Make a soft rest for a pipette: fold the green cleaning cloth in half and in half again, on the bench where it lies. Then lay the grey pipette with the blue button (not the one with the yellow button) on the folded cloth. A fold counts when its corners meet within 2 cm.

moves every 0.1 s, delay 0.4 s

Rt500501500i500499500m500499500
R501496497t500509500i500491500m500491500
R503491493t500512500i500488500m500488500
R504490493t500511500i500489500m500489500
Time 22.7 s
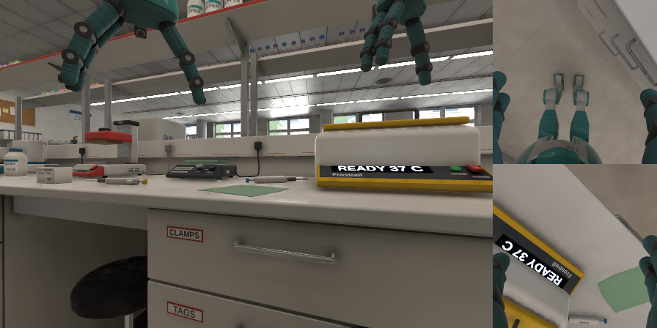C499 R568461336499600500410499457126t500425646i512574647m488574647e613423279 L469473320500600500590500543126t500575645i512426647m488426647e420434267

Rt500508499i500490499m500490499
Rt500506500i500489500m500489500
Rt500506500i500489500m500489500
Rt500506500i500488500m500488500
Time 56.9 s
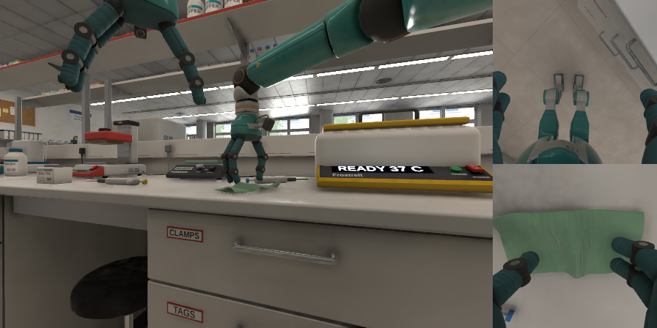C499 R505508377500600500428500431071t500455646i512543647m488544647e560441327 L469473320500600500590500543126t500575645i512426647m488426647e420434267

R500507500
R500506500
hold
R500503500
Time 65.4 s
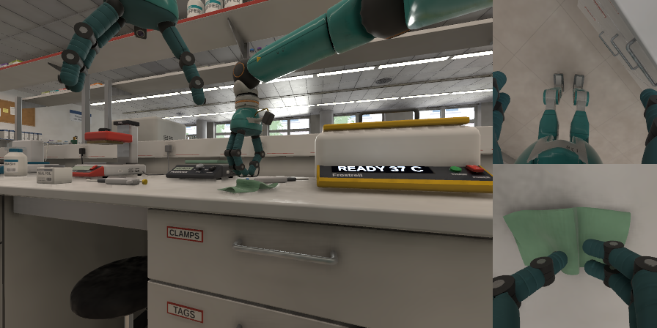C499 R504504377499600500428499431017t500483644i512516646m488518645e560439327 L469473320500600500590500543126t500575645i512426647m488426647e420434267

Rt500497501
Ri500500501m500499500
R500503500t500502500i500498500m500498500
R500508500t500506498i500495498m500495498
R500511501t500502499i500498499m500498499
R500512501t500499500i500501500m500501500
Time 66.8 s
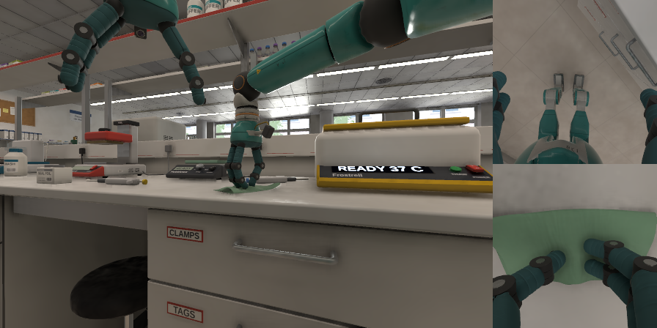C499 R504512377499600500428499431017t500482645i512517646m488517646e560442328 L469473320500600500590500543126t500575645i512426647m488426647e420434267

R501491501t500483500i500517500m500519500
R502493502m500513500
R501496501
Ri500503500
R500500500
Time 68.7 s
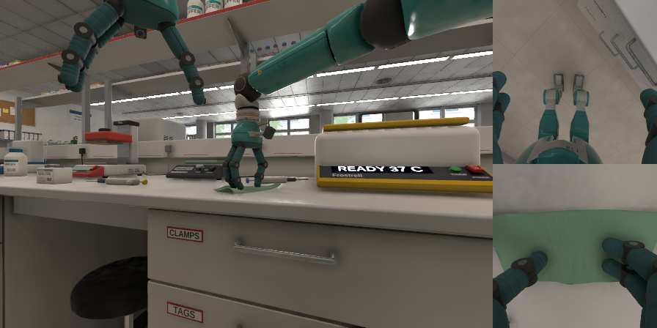C500 R500512377499600500429499429053t500464645i512534646m488535646e557443329 L466474319500600500589500545126t500575645i512426647m488426647e417435266

Rt500503500i500498500m500498500
Rt500506499i500495499m500495499
Rt500506498i500494499m500494499
hold
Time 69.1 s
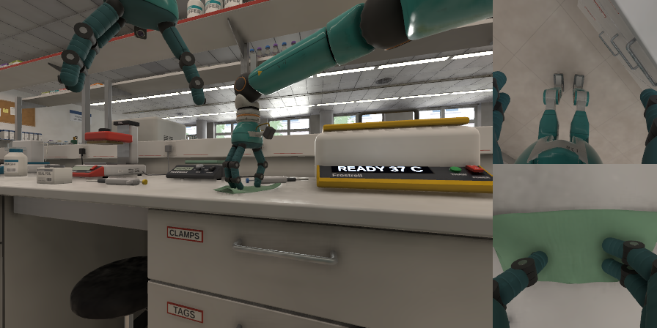C500 R500512377498600500429499429053t500464645i512534646m488535646e557443329 L466474319500600500589500545126t500575645i512426647m488426647e417435266

hold
Rt500503500i500496500m500496500
Rt500503500
Ri500497500m500497500
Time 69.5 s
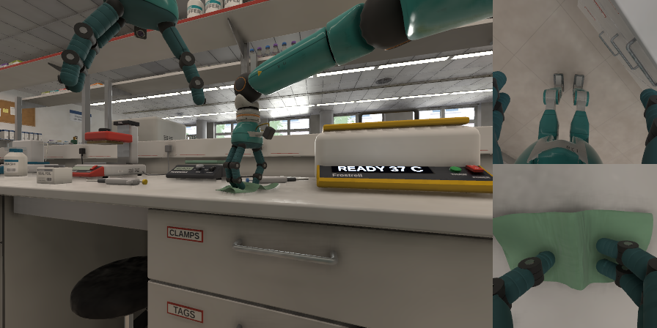C500 R500512377498600500429499429038t500473644i512528646m488528645e557443329 L466474319500600500589500545126t500575645i512426647m488426647e417435266

Rt500503500i500497500m500497500
Ri500497500
Rt500502500m500498500
hold
Rt500499501m500500501
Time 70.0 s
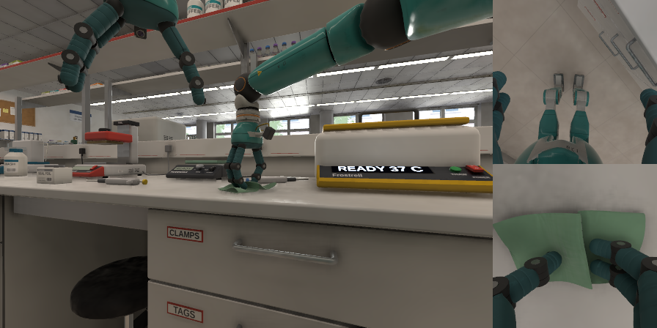C499 R505512378498600500428499431027t500478644i512522645m488523645e561443328 L469473320500600500590500543126t500575645i512426647m488426647e420434267

Rt500498501i500501501
R501502500498500501500t500498501m500501501
R501501501496500504500t500498501
R501501501496500504500
Rm500501501
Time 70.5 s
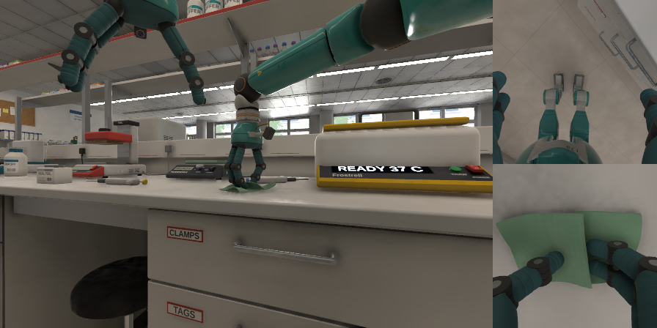C499 R505512378499600500428499431022t500480644i512519645m488520645e561443328 L469473320500600500590500543126t500575645i512426647m488426647e420434267

hold
hold
Rt500501500i500499500m500498500
Rt500504499i500496499m500496499
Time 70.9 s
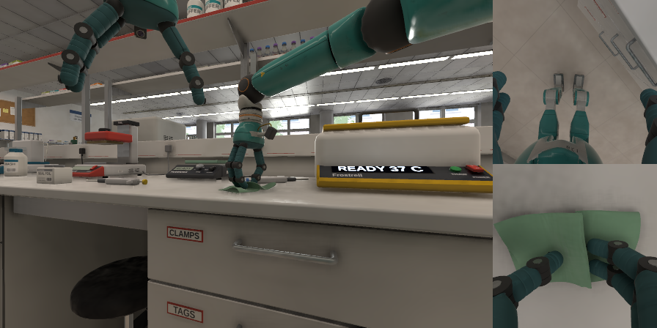C500 R500512378494600495429493430023t500480644i512520646m488521646e558444329 L466474319500600500589500545126t500575645i512426647m488426647e417435266

Rm500495499
Rt500504499i500496499
Rm500497499
Rt500503500i500498500
Ri500498500m500498500
Rm500498500
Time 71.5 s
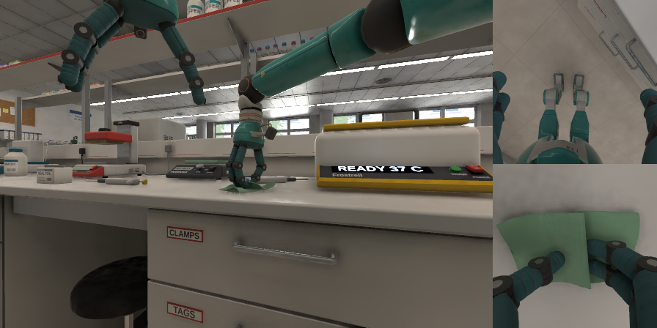C500 R500512378494600495429493430018t500482644i512517646m488518646e558445329 L466474319500600500589500545126t500575645i512426647m488426647e417435266

Rt500502500i500497500m500497500
hold
hold
hold
R500501500499500500500
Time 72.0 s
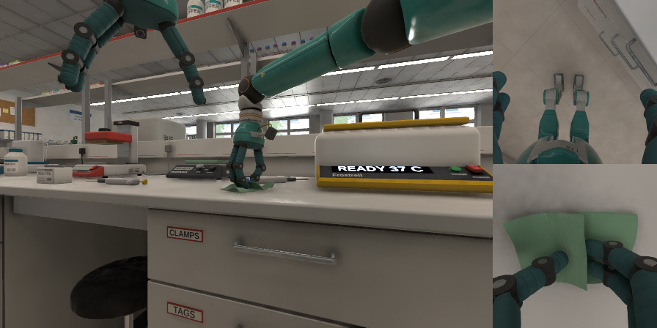C499 R505512378494600495428493431012t500485644i512515646m488515645e561444329 L469473320500600500590500543126t500575645i512426647m488426647e420434267

Rt500503499i500497499m500498499
R500501500499500501500
hold
Rm500498500
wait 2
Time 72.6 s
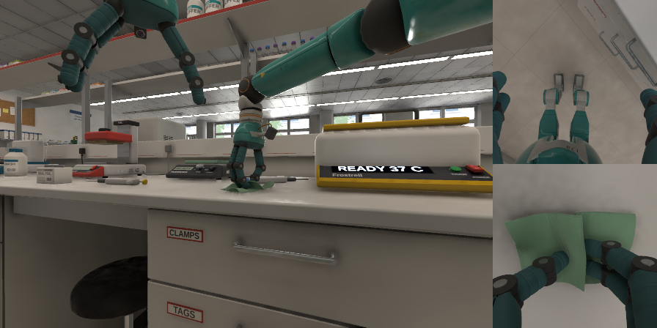C499 R505512378494600495428492431011t500486644i512514646m488514645e561445329 L469473320500600500590500543126t500575645i512426647m488426647e420434267

hold
Rt500503500
hold
Rm500498500
Rt500503499i500497499
Rm500497499
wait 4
R500500500502500498500t500504499i500496499
R500499500503500496500
Rm500497499
R500499500501500499500i500496499
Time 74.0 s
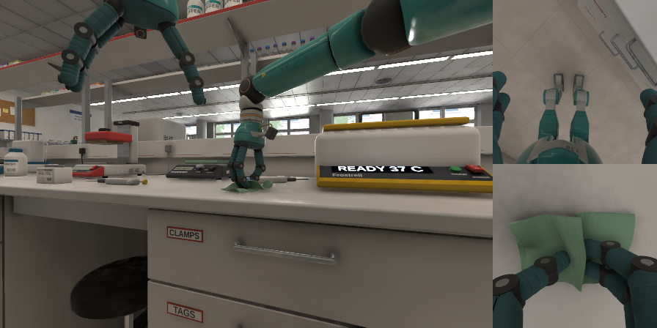C499 R505512378493600494428491431008t500487644i512513645m488512645e562445329 L469473320500600500590500543126t500575645i512426647m488426647e420434267

Rt500503499m500497500
hold
Rt500503499
Rt500504499i500497500
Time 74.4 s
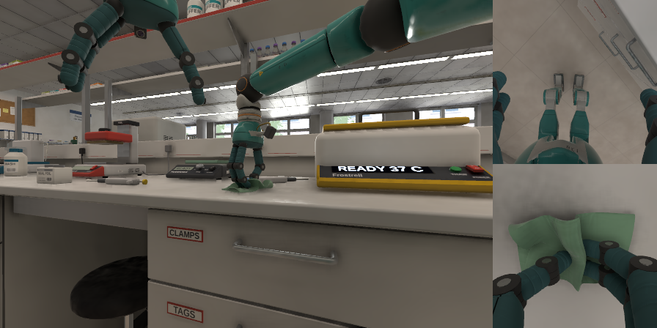C499 R505512378497600497428496431006t500489644i512512645m488512645e561444328 L469473320500600500590500543126t500575645i512426647m488426647e420434267

R500499500
R500489500502501498500m500497499e498491496
R499478499504501496500t500504499i500496499m500496499e494484494
R499471499505500495500
R501471501505499494500
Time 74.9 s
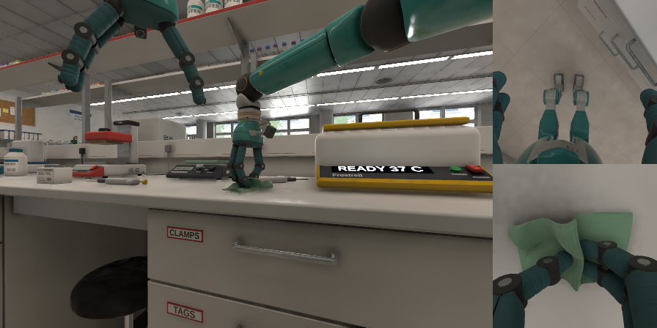C499 R505512378497600497428496431003t500490644i512510645m488511645e561443328 L469473320500600500590500543126t500575645i512426647m488426647e420434267

R507475506507500492500t500505498i500496499
R513480512509500491500m500497499
R518487517510500490500
R521492521509500490500
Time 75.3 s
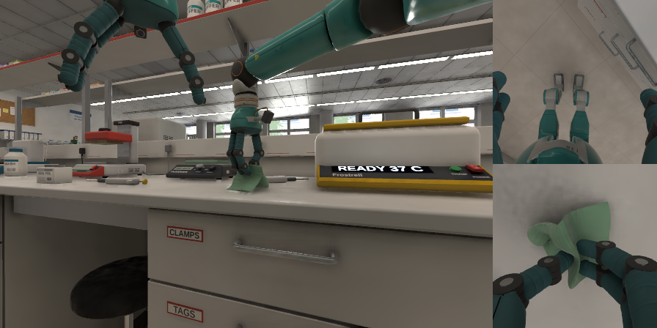C499 R505504378502600502428503431002t500490644i512509646m488509645e559438326 L469473320500600500590500543126t500575645i512426647m488426647e420434267

R520496519508500491500m500496499
R516497515507500493500
R509498509504500496500
hold
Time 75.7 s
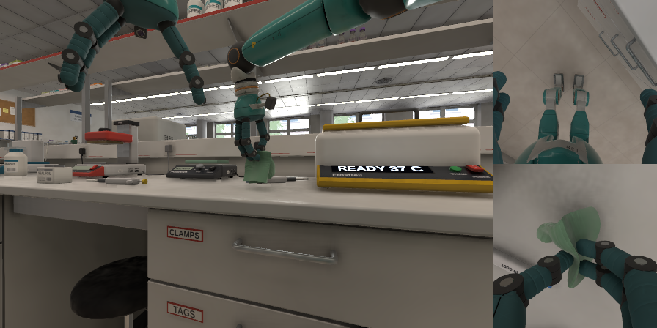C499 R512494384517597516430523433002t500490644i512509646m488509645e557433324 L469473320500600500590500543126t500575645i512426647m488426647e420434267

hold
hold
hold
hold
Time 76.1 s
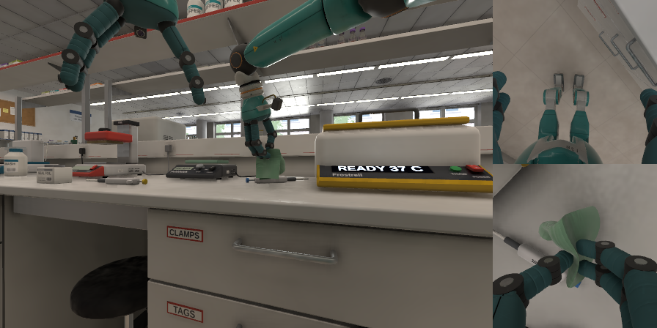C500 R513493390524594524433534434001t500490644i512509646m488509645e553433324 L466474319500600500589500545126t500575645i512426647m488426647e417435266

hold
hold
hold
hold
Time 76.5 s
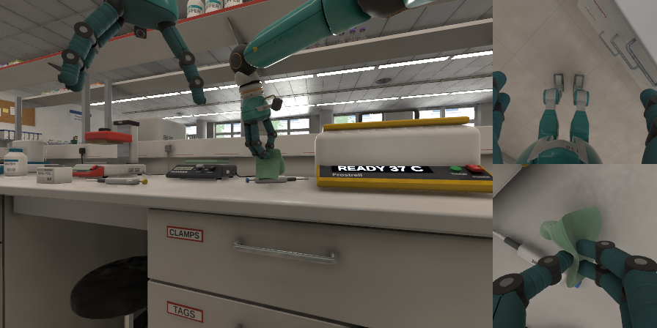C499 R517493390525594524432534435001t500490644i512509646m488509645e557433324 L469473320500600500590500543126t500575645i512426647m488426647e420434267

hold
hold
hold
hold
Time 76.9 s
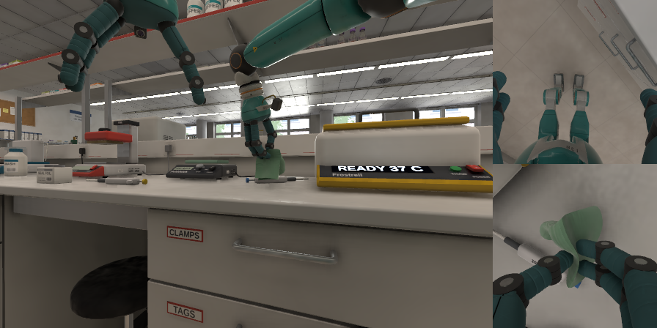C499 R517493390525594524432534435001t500490644i512509646m488509645e557433324 L469473320500600500590500543126t500575645i512426647m488426647e420434267

hold
hold
hold
hold
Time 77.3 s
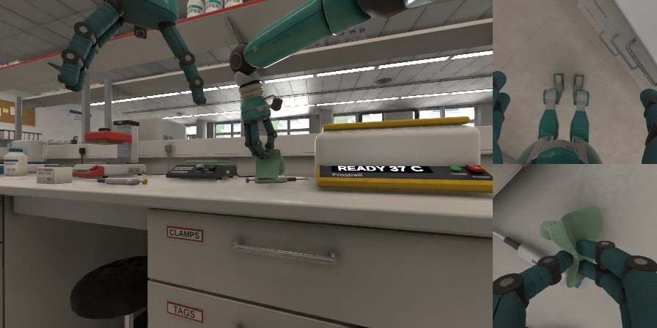C499 R517493390525594524432534435001t500490644i512509646m488509645e557433324 L469473320500600500590500543126t500575645i512426647m488426647e420434267

hold
R497503497506500495500
R494506494511500489500
R492507492513500486500e486498499
R491507493513500487500e485501500
R489510491510500490500e483501499
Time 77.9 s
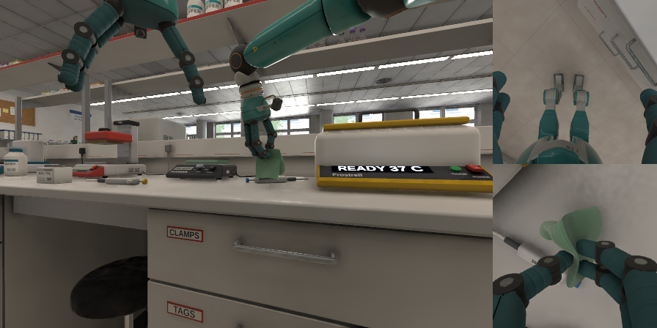C499 R517493390525594524432534435001t500490644i512509646m488509645e557433324 L469473320500600500590500543126t500575645i512426647m488426647e420434267

R487513488506500493500e483502499
R484515485503500496500e484502499
R483517484
R483518484
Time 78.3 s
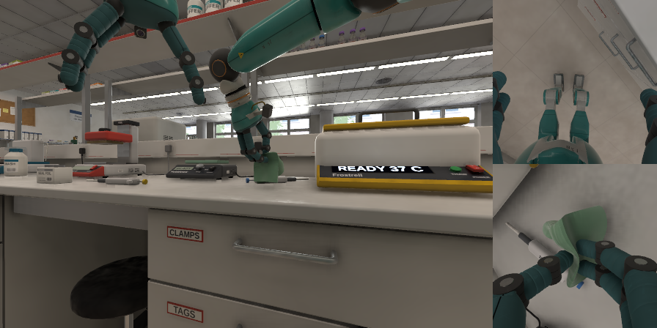C499 R515495387539584537439554441001t500490644i512509646m488508645e552432323 L469473320500600500590500543126t500575645i512426647m488426647e420434267

R483519484500500500500
R483516484501500500500
R484513485
R486509487
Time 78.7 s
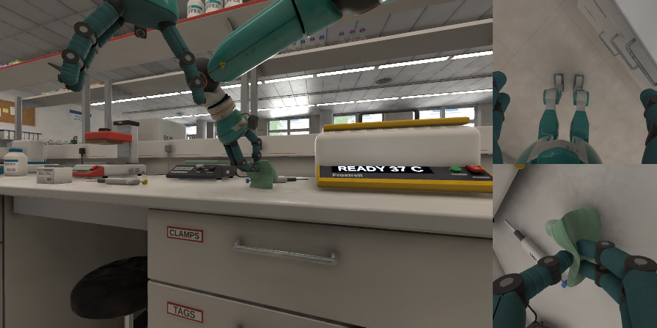C499 R508502381546577544445564446001t500490644i512509646m488508645e545433323 L470473320500600500590500543126t500575645i512426647m488426647e420434267

R489505489
R493501493
hold
hold
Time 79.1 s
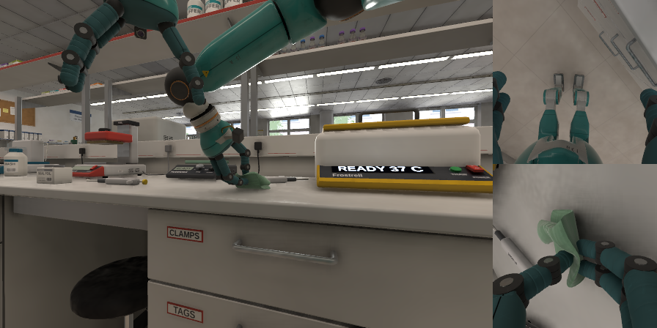C499 R501509374546577545445564447001t500490644i512509646m488508645e539435323 L469473320500600500590500543126t500575645i512426647m488426647e420434267

hold
hold
R500500500e506509506
Re510518511
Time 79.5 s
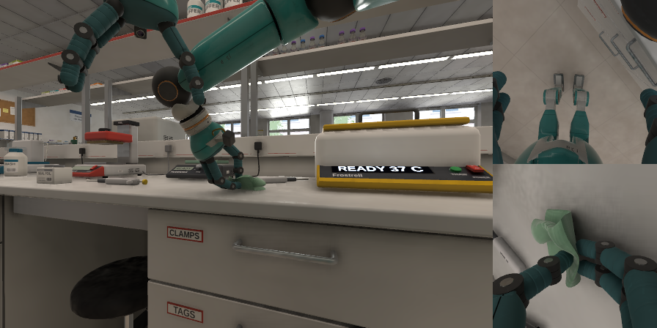C499 R498511371546577545445564447001t500490644i512509646m488508645e536436322 L469473320500600500590500543126t500575645i512426647m488426647e420434267

Re510521512
R501501500500500499500e509522511
Re508520509
Re507520508
Re506522508
